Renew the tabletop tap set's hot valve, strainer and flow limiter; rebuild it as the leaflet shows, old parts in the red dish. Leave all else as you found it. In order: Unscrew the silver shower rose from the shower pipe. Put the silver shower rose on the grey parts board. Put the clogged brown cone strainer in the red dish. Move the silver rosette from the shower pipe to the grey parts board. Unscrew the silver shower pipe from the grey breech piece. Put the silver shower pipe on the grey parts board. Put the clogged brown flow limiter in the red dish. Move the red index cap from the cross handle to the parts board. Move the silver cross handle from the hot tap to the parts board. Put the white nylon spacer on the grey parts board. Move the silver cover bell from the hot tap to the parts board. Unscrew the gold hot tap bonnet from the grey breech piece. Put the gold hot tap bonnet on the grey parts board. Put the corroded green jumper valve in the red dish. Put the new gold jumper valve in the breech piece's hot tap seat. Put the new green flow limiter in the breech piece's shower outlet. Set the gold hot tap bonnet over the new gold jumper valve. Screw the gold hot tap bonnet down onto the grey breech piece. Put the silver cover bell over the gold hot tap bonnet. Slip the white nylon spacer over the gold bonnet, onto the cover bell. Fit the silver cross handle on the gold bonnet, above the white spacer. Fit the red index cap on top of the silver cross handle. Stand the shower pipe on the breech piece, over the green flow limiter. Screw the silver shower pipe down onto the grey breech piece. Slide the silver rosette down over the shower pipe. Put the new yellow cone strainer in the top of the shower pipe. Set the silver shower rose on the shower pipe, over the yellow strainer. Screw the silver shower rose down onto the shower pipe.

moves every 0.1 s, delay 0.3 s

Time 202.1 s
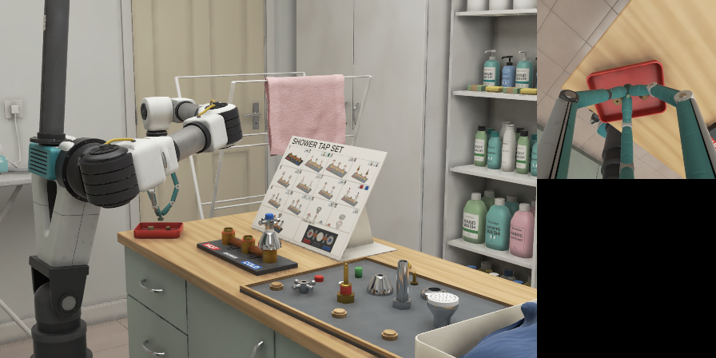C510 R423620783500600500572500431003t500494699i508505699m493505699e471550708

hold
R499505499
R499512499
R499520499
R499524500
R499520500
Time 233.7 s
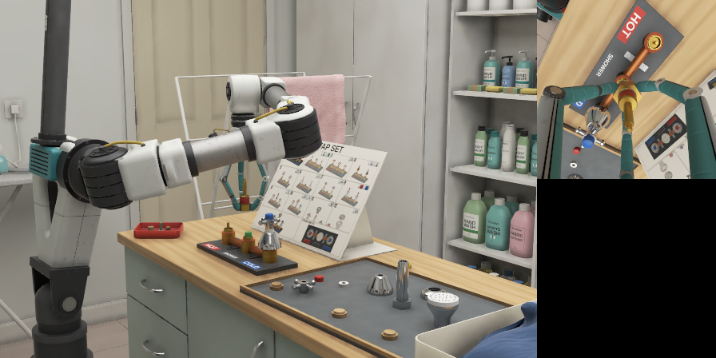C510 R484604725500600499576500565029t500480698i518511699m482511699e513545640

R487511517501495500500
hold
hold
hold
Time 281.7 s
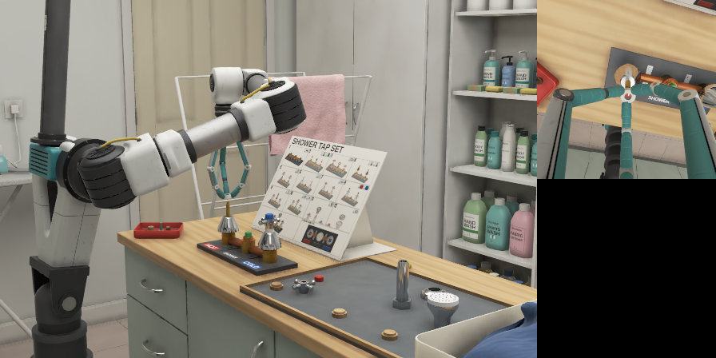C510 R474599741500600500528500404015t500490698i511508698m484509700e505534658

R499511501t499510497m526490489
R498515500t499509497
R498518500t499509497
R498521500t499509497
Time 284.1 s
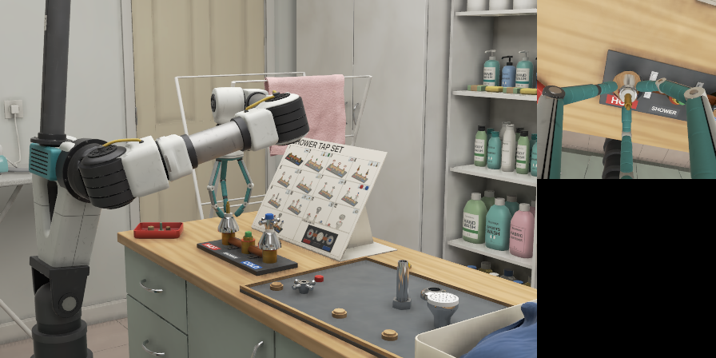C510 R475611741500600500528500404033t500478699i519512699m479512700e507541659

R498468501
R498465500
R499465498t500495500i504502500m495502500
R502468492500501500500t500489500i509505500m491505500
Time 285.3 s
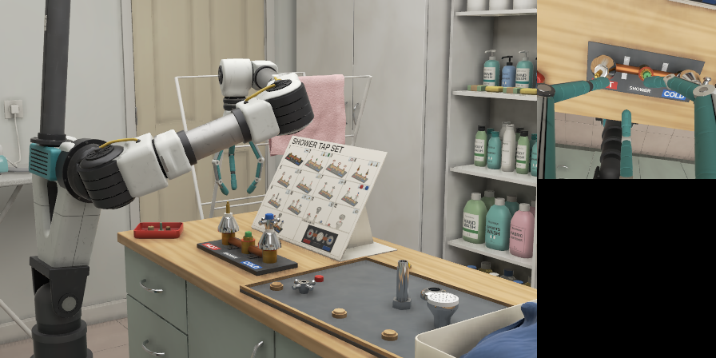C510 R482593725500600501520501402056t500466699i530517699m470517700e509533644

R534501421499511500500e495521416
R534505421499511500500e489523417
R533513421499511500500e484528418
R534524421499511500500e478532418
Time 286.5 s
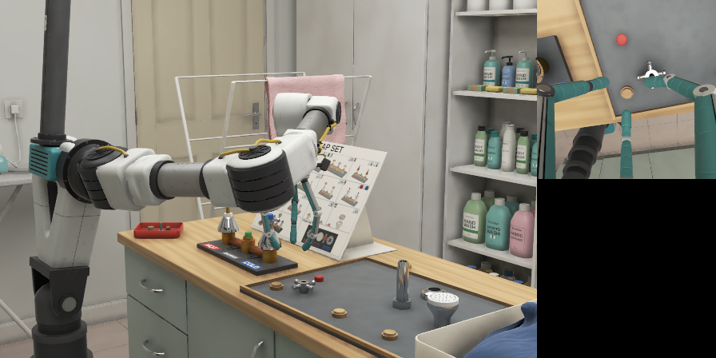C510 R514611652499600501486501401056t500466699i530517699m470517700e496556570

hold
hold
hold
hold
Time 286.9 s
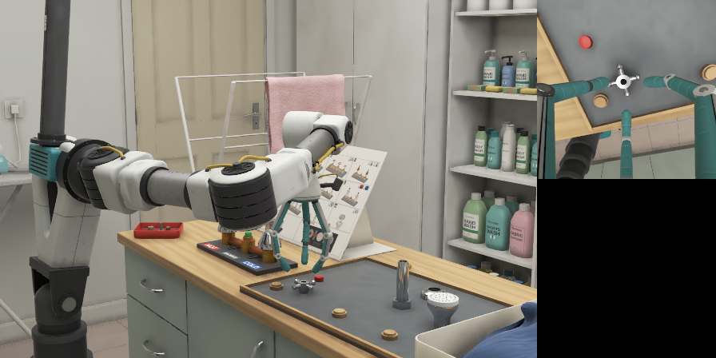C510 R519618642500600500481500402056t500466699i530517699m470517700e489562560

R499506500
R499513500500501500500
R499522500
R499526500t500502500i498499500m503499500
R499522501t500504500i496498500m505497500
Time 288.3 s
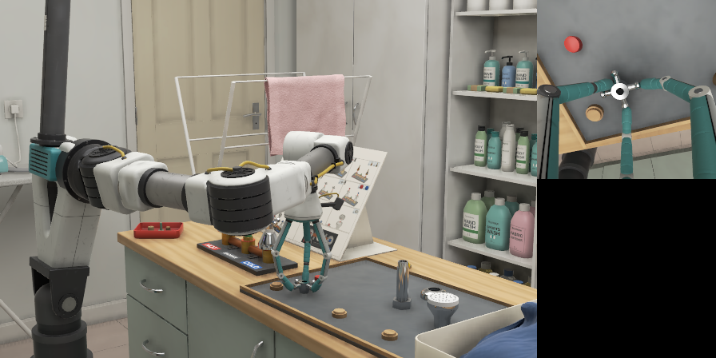C510 R519628641500600500480500402044t500471700i525515700m476514700e487564559

hold
Rm516490495
Ri484489495
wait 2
R499496501
R499492501
R499483501
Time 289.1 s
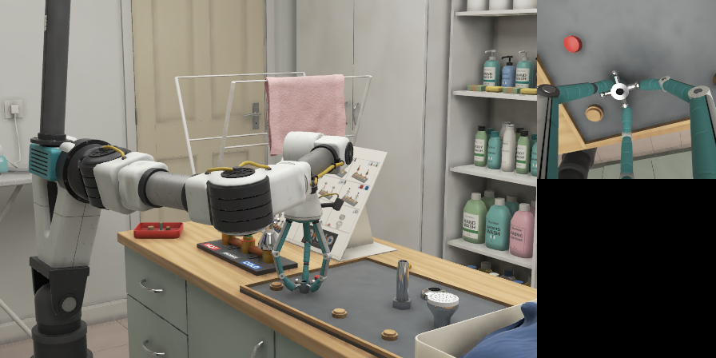C510 R519629641500600500480500402041t500473698i523514699m478514699e487564559

R498474501
R495463506
R492455513
R485450528
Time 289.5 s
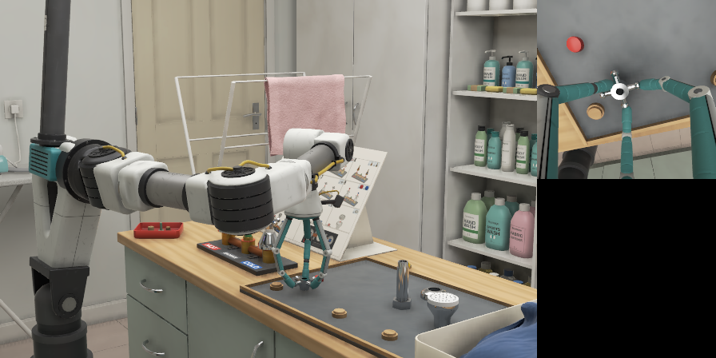C510 R519626642500600500480500402041t500473698i523514699m478514699e488563559

R478449543
R471449558e531468546
R466450568e533461555
R463457573
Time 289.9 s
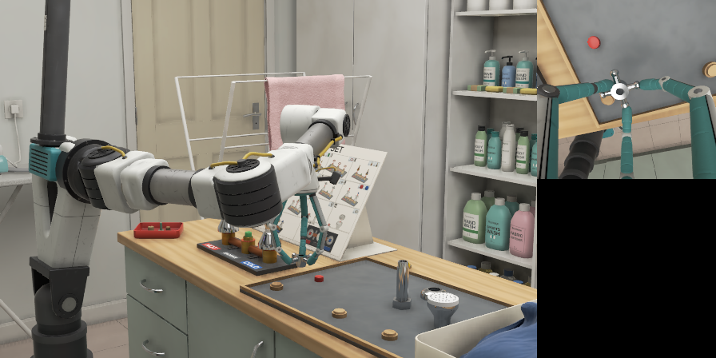C510 R517613646500600500480500402041t500473698i523514699m478514699e491561563

R461467575
R461479576500501500500
R460489576
R460495577e516477574
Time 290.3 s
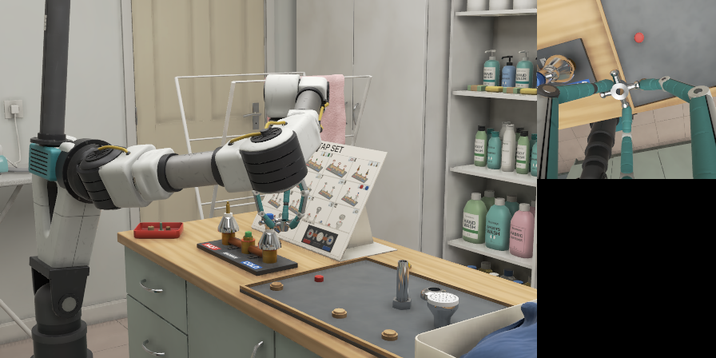C510 R509600664500600500481500402041t500473698i523514699m478514699e501550579

R461498577i485488495m516489495e511478573
R461499577
R461499576
R461499576501501500500
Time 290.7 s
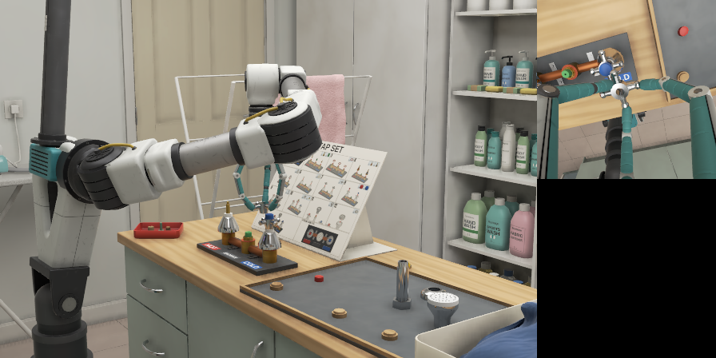C510 R496595691500600499480499402041t500473698i523514699m478514699e509541603

R461499575
R463499570
R467499563e486492561
R474500549
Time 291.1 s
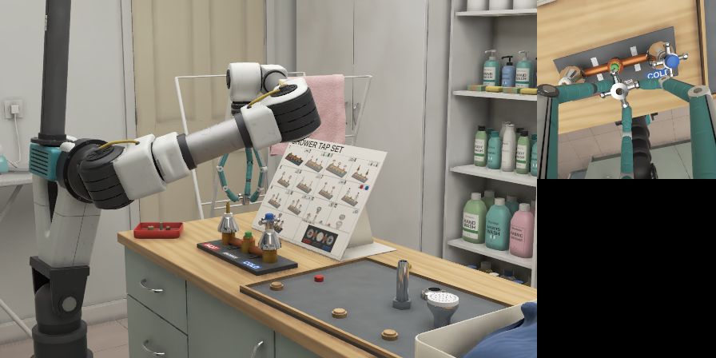C510 R485595715500600499479499402041t500473698i524513699m478513699e511534629

R482501534
R489501519
hold
hold
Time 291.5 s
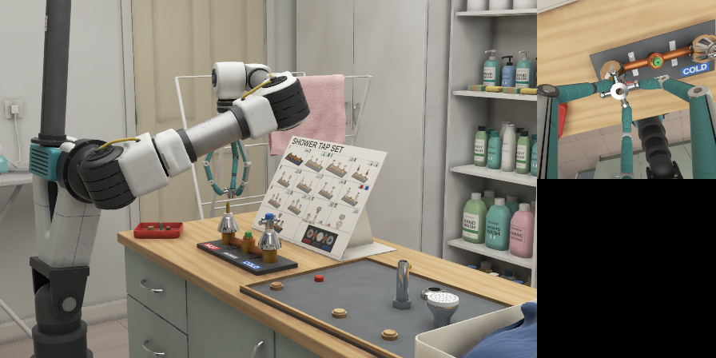C510 R475595734500600499479499402041t500473698i524513699m478513699e507531651

Ri484489495m514488495
hold
hold
R498503499
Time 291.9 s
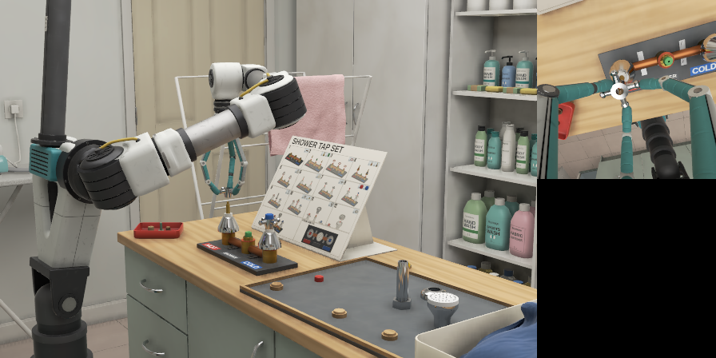C510 R474595738500600500479500402041t500473698i524513699m478513699e505531655

R498506499
R498510499
R498511499
R498512500
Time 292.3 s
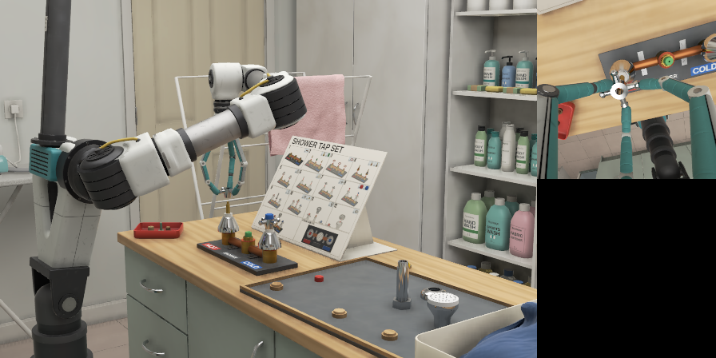C510 R474596738500600500479500402041t500472698i523513699m478513699e505531655

R499513500
R499516500
R499517500
R499515500
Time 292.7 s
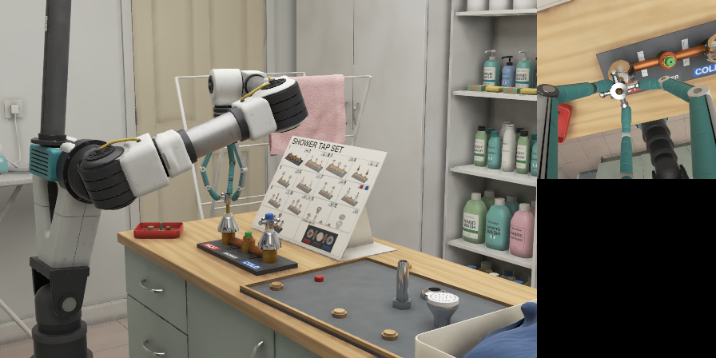C510 R473600737500600500479500402041t500472698i523513699m478513699e506533655

R499511500
hold
hold
hold
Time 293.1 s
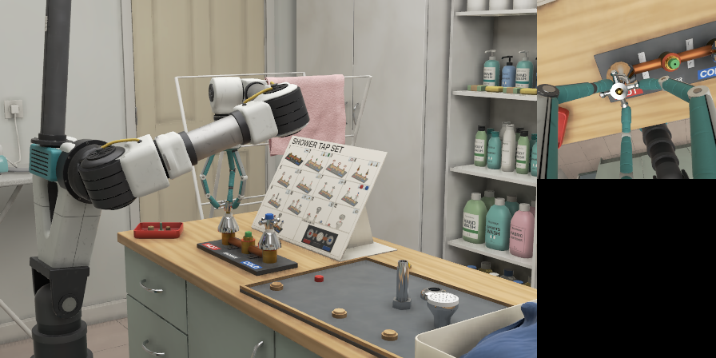C510 R473605737500600500479500402041t500472698i523513699m477513699e507535655

hold
Rt500509498i489491496m512492496
Rt500503499i496497499m504497499
R498499501t500499500i501500500m499500500
Rt500499500i501501500m499501500
Rt500499500i501501500m498501500
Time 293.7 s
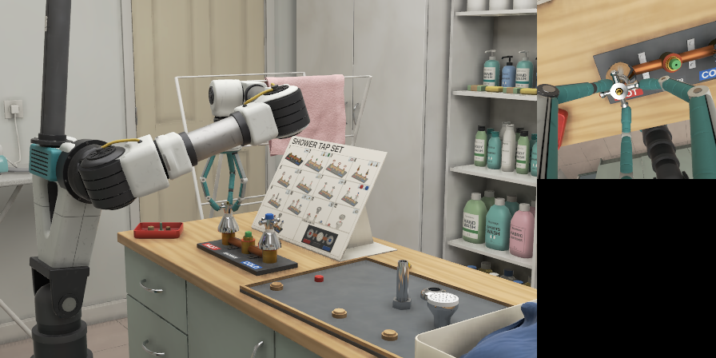C510 R474606737500600500479500402041t500472699i523513699m477513699e507536655

Rt500498500i502501500m498501500
Rt500496500i504502500m497502500
Rt500497500m497502500
R499498500m496502500
R499492500t500499501i501501500
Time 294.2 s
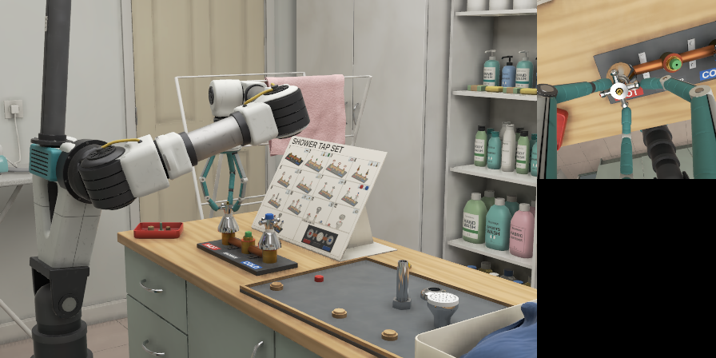C510 R473606737500600500479500402046t500470699i525514699m475514699e507536655

R499485500i501501500
R498475500
R499469499t500503500i498499500m503499500
R502468496500499500500t500508500i493496500m508496500
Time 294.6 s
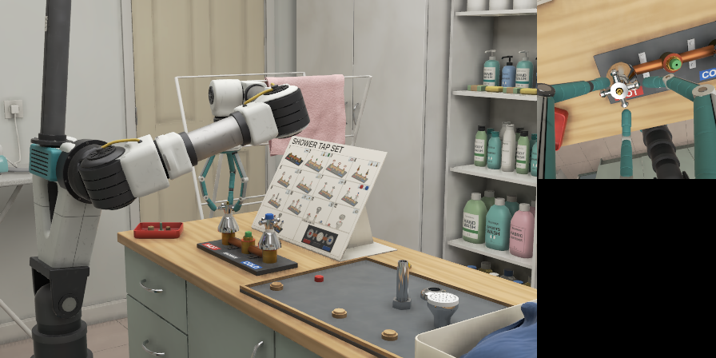C510 R473606737500600500479500402054t500467699i529516699m471516700e507536655

R506471490500498500500t500501500i499499500m502499500
R515480479500496500500t500514496i483490495m517490495
R524488468500494500500t500503500i499499500m502499500
R532495456500492500500t500503501i498499501m502499501e513506449
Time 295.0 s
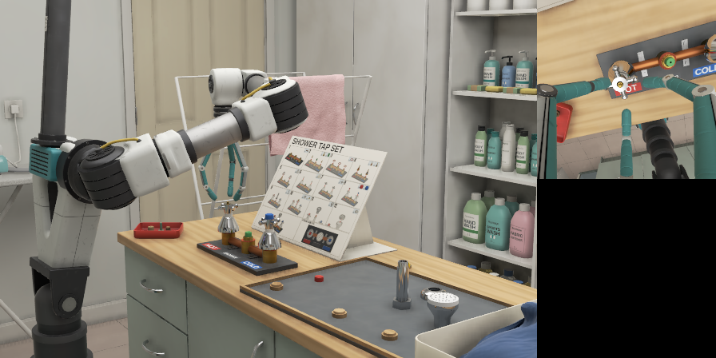C510 R474598737500600500479500402049t500470700i527515699m474515700e506533655

R538498448500490500500t500504499i494497499m507496499
R542499443499489500500t500525491i469482487m531482486
R543499442499489500500t500503499i496498499m504498499
R543499441499489500500t500491504i512507505m487508505
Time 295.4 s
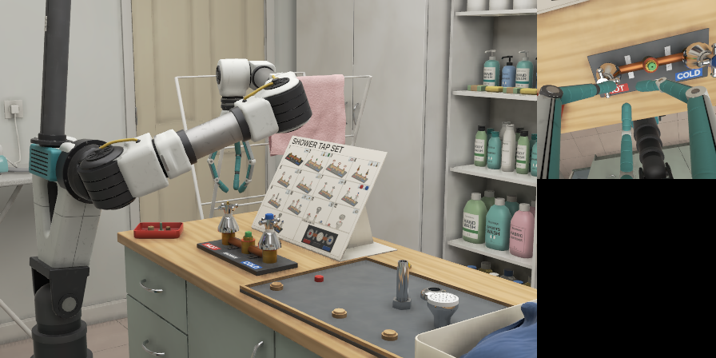C510 R480593729500600501484501401035t500476699i521512699m480512699e508532645

R543500442499489500500
R543504441499488499500e498516437
R543509442500488499500
R543520441500489499500m499500500
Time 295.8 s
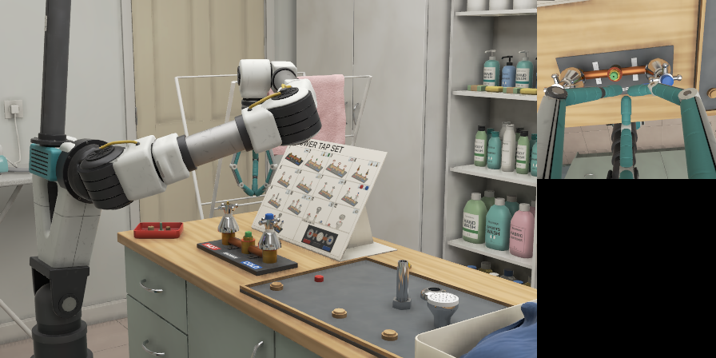C510 R494593711500600501496501400017t500482698i512507697m489507697e511537625

R543531441500489500500
R544544442499489500500
R543552443499489500500
R540552446499490499500
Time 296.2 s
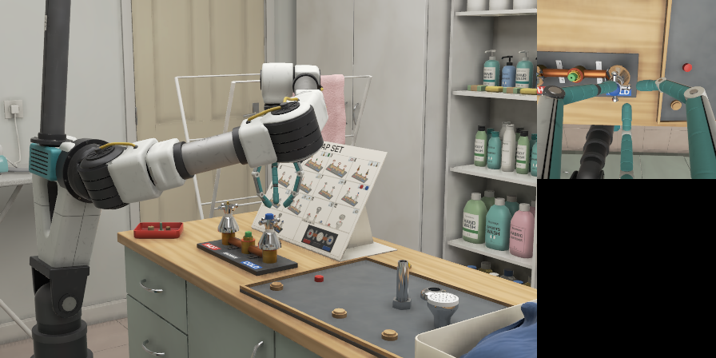C510 R508595692500600501509501400032t500478699i520511699m481512699e510542605

R536547451499491499500
R527536462500493499500
R519526473500495499500e489510477
hold
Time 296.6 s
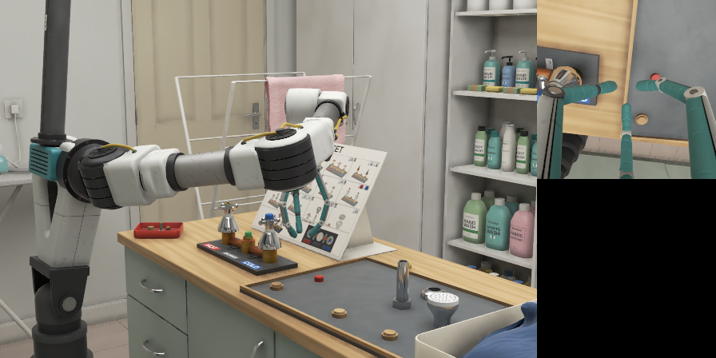C510 R520608676499600500519501402032t500478699i520511699m480511699e506553588

R504506493
hold
hold
hold
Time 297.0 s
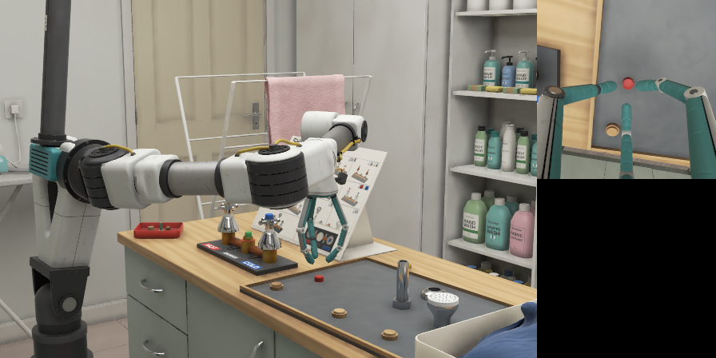C510 R529621664500600500527500404032t500478699i520511699m480511699e503557579

hold
R498505501
R497513502500499500500
R497522502
R497526501t500503500i498499500m502499500
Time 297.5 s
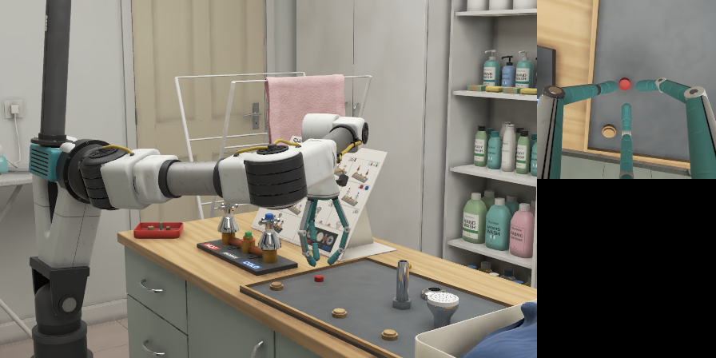C510 R530621663500600500527500404032t500478699i520511699m480511699e502557579

R498523501t500505500i496498500m504498500
R498516500t500505500i496498500m504498500
Rt500505500i496498500m504498500
Rt500505500i496498500m504498500
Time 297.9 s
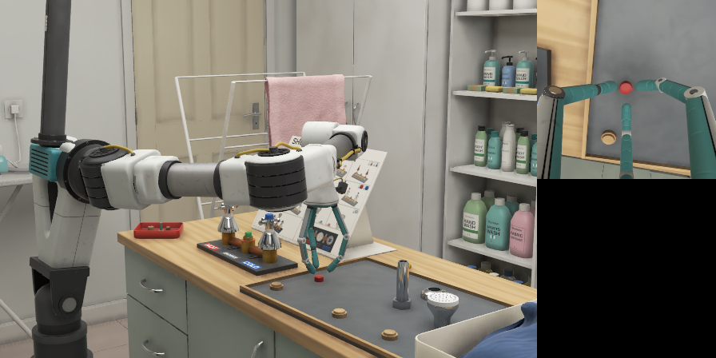C510 R529627664500600500528500404032t500478699i519511699m481511699e502559579

Rt500505500i496498500m504498500
Rt500501500i500499500m500499500
Rt500505498i493496497m507496497
Rt500511495i486492494m514491494
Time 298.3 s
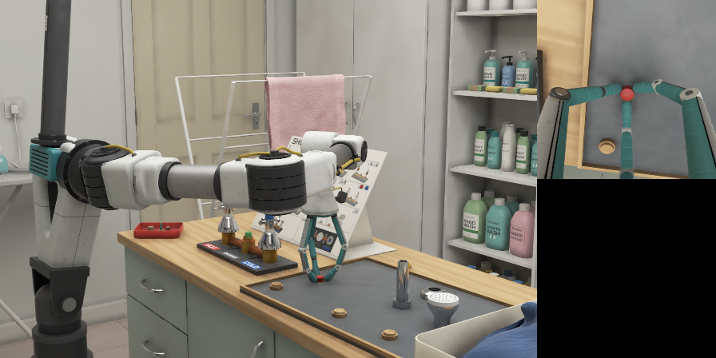C510 R529631664500600500528500404021t500485699i515509699m485509699e502560579

Rt500515494i481489492m519489492
hold
Rt500512496m519489492
R499496500
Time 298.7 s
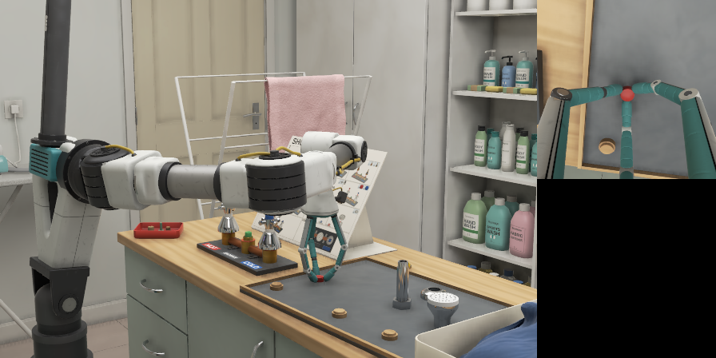C510 R529631664500600500528500404016t500488698i513508699m487508699e502560579

R499491500
R499481501
R498469501
R495453506
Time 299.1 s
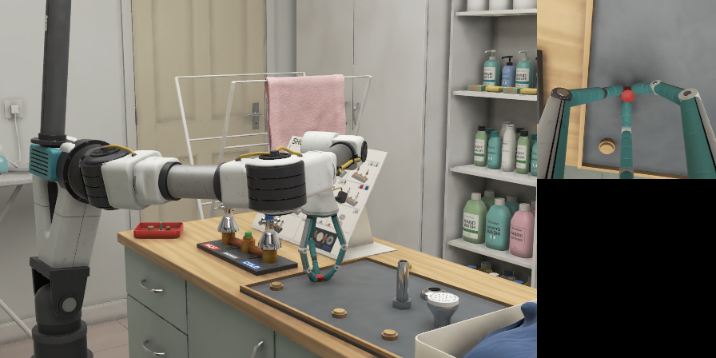C510 R529631664500600500528500404015t500488698i512507699m487508699e502560579

R489441512499500500500
R480433526e510475524
R470434539i482491493m520490492e513471536
R460444553e516470546
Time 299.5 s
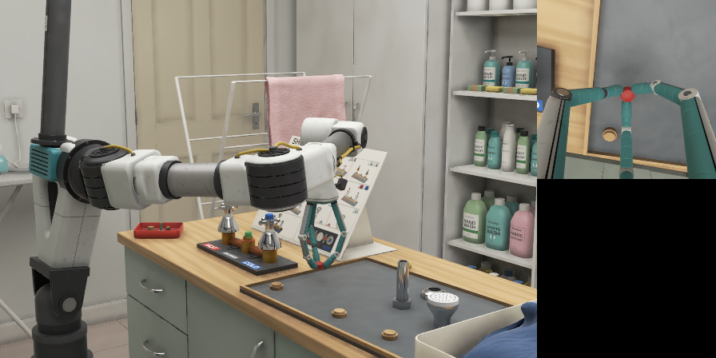C510 R529621664500600501528501404015t500488698i512507699m487508699e503558579

R453459562e517474554
R450475567e516478560
R448487569e514482562
R447494569e510482565
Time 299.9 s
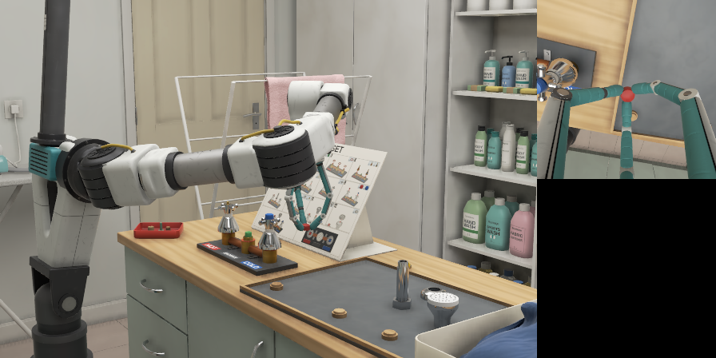C510 R520602676500600500528500404015t500489698i512507699m487508699e506550589

R447498570
R447499570
R447499570
R446499569
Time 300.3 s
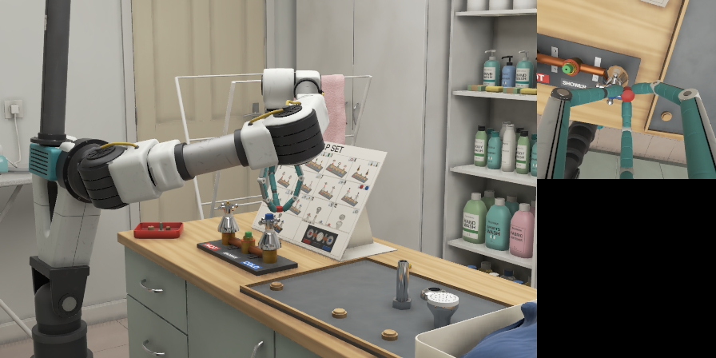C510 R505598698500600499528499404015t500489698i512507699m487508699e511543609

R448499568e490490572
R451499564t500511497i481491493m521490492e487492567
R456500558e484491560
R465501544e487495544
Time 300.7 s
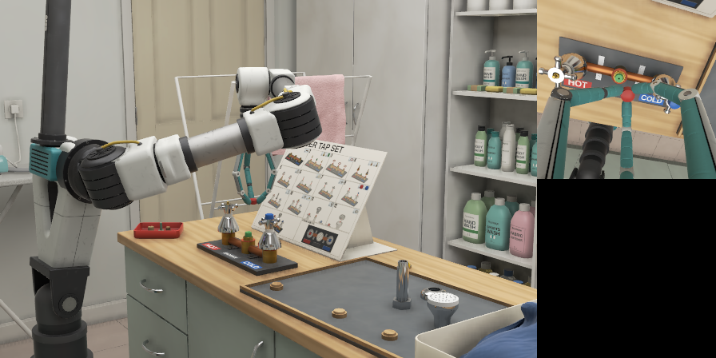C510 R489598720500600499528499404015t500489698i512507699m487508699e512538633

R475501531e490498531
R485501517
hold
hold
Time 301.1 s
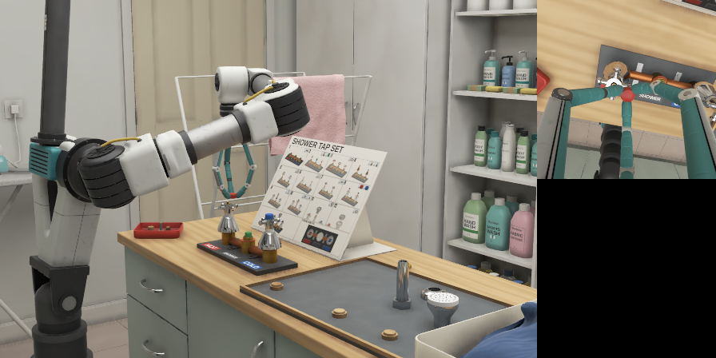C510 R476598737500600499528499404015t500489698i512507699m487508699e507535654

hold
Ri480492492
hold
R499500500t500514495i476490490m525488489
